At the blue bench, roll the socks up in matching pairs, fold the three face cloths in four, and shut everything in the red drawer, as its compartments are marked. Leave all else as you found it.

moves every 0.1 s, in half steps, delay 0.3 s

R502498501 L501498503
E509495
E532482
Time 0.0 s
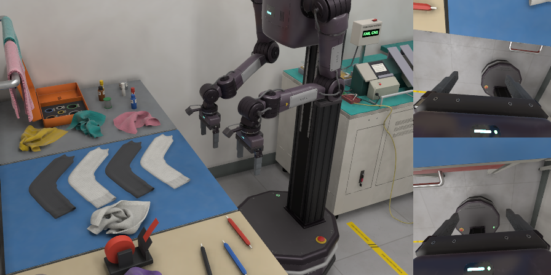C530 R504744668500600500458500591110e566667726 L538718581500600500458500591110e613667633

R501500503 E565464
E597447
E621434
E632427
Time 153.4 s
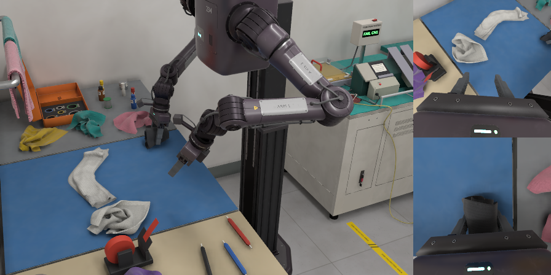C530 R448737654480596482458508590057e505644730 L479693538446582519534500594059e590638535

R501498503500500500514
hold
hold
hold
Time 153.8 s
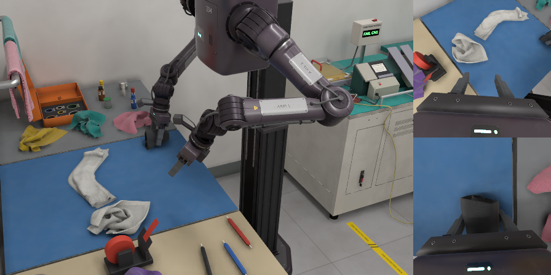C530 R448737654480596482458508590085e505644730 L479693538446582519534500594059e590638535

R502500501500500500515
R502498501
hold
hold
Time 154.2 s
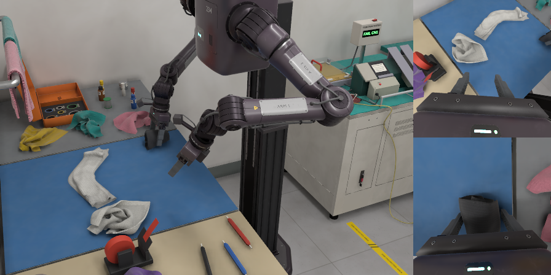C530 R448737654480596482458508590099e505644730 L479693538446582519534500594059e590638535

R502498501
R502484501
R504468502500500500503
R505450504
R505436504
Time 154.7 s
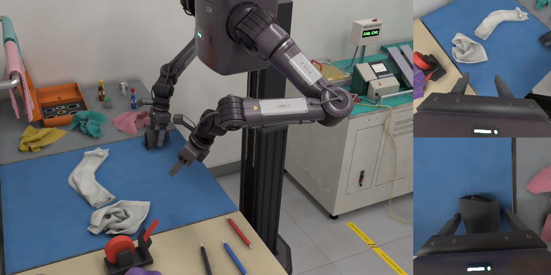C530 R448736654480596482458508590100e505644730 L479693538446582519534500594059e590638535

R505438503
R504448502e506490507
R504468502e500494504
Re502500501
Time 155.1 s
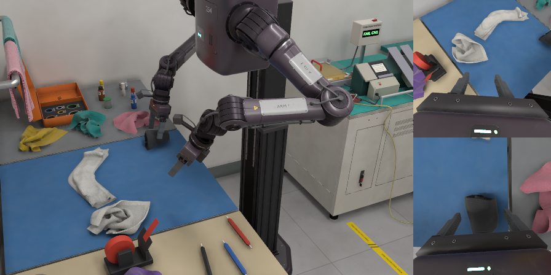C530 R449724655480596482458508590103e508641732 L479693538446582519534500594059e590638535

hold
hold
hold
hold
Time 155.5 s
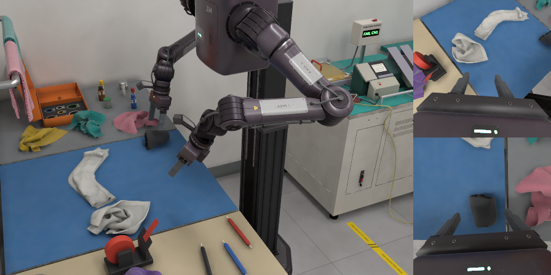C530 R450719655480596482458508590103e508640733 L479693538446582519534500594059e590638535

R479494492499510502495
R455488483499520502500
R439484474502524501500
R430482469502524501500
R421480465502524501495
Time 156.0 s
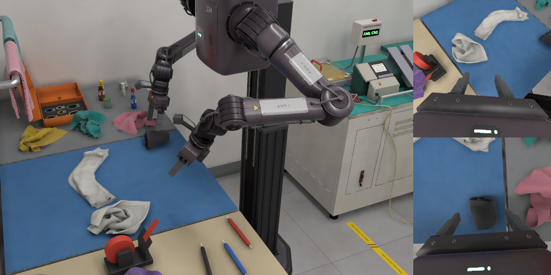C530 R446718653478596483463508592103e508642731 L479692538446582519534500594059e590638535

R417478465502524501500
R414476462502524501495e473570328
R415478460502524501500e473544341
R417478461500522500495e461520395
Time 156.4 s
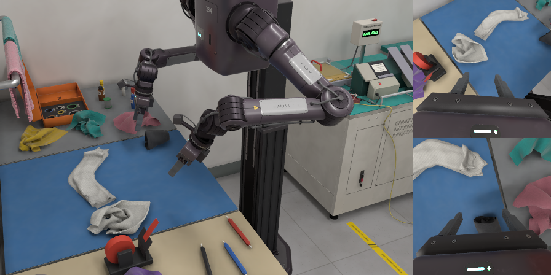C530 R427713645475596489483507598093e503665703 L479693538447582519534500594059e590638535

R419478466502522501500
R425478471502524501495
R431482476502524501500
R443484480501524503495
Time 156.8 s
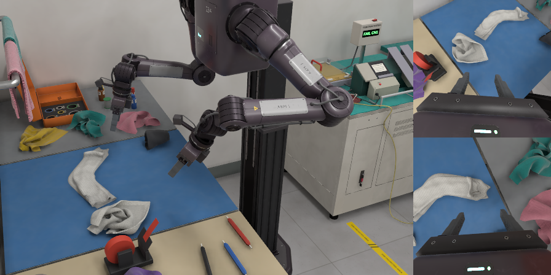C530 R408709636473596494501506600083e493671677 L479693538446582519534500594059e590638535

R457486484501522503500
R477492493501514503495
hold
R503498504500500500496
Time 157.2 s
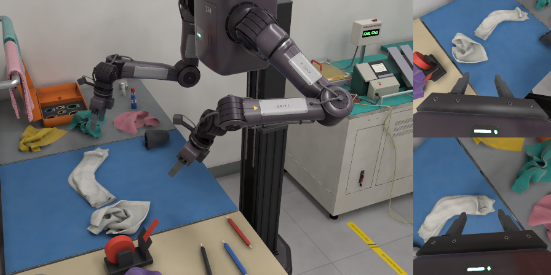C530 R395705631472596500519505598073e480670674 L479693538447582519534500594059e590638535

hold
hold
R501502503
R501508503e497508501 L501508503e498512499
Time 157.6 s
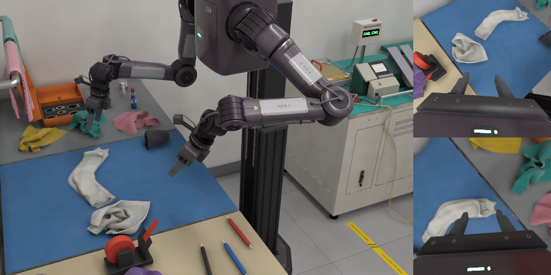C530 R394705631472596501521505598064e479670674 L479693538446582519534500594059e590638535

R501522503e498524499 L501524503e498526499
R501538503e496536503 L502538501e498538499
R501548503e493540510 L502546501e499542502
R501546503e494538508 L501544503e499542502
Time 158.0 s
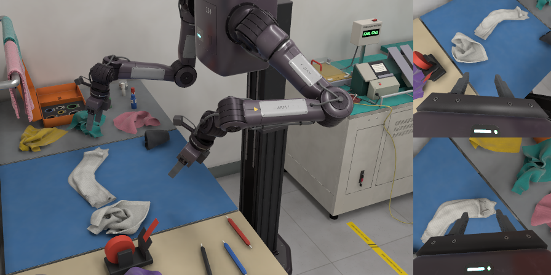C530 R394708631472596501521505598064e479672674 L479695538446582519534500594059e590641535

R502542501e496538505 L501540503e498540499
R502538501e497538501 L501538503e499540497
R501534503e499540497 L501536503e499538497
R501534503e499540497 L502534501e499538497
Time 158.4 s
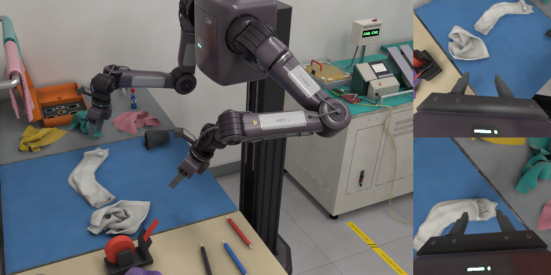C530 R394718631472596501521505598064e478681676 L479705538446582519534500594059e590650536

R502530501e500540491 L502528501e498536495
R502516501e502530486 L501514503e498526495
Re500512491 L501502503
hold
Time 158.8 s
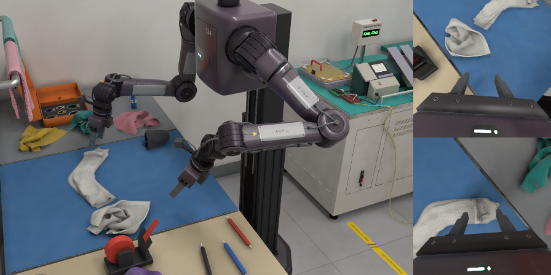C530 R394726631472596501521505598064e478689675 L479713538446582519534500594059e590658535

hold
hold
R499512502
R499524502
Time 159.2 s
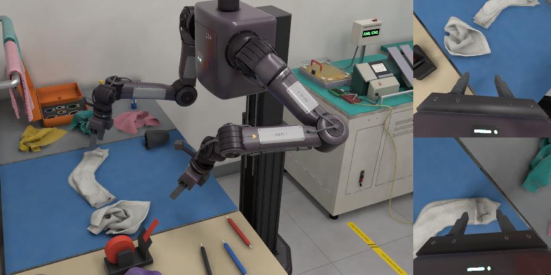C530 R394726631472596501521505598064e479691674 L479714538446582519534500594059e590659535

R500532504
R500534504
R501530503
R499524502497500501500
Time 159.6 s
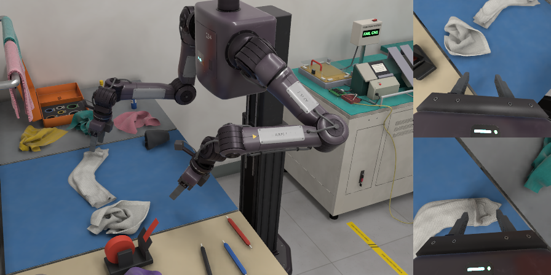C530 R394731631472596501521505598064e477690679 L479714538446582519534500594059e590660535

R502518501
R502512501
R501506503
R501504503
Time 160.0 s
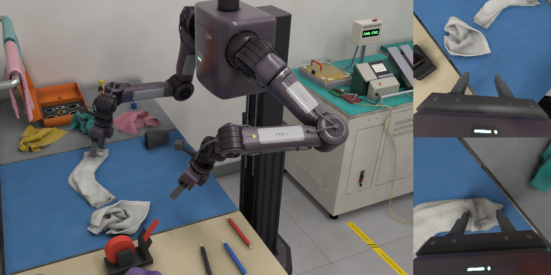C530 R394737631472596501521505598064e475689685 L479714538446582519534500594059e590660535

hold
hold
R500502500498500499495
R500502496
R499502493
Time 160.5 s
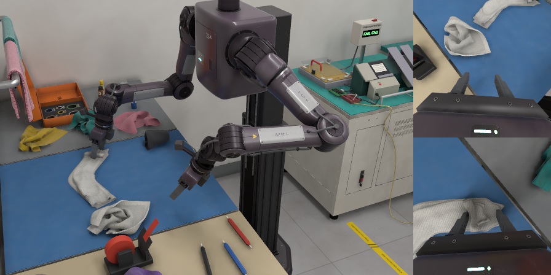C530 R394738631472596501521506598064e474689686 L479714538446582519534500594059e590660535

R499502493497500501495
R500502491
R500502491496500500495
R500502491
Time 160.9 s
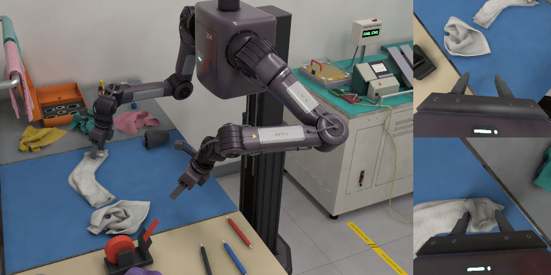C530 R394738630472596500521506598055e474689685 L479714538446582519534500594059e590660535

R501502489495500502495
R499502488492500503500
R498502490488500501495
R498502490488500501500
